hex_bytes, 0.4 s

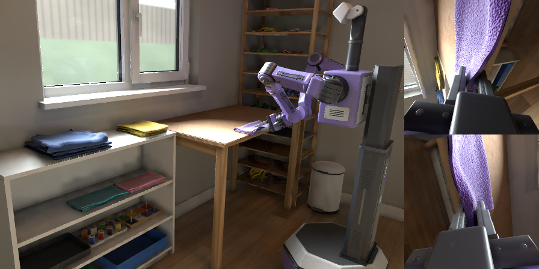R 432 437 1955, -81 46 37, -37 -88 29, 22. L 341 436 1840, -81 46 37, 37 88 -29, 23. Base. Camera 1243, 1 25 97, 100 -3 0

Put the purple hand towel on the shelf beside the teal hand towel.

8037AA7FD804804803EF08078577FE800800800EA6800800800
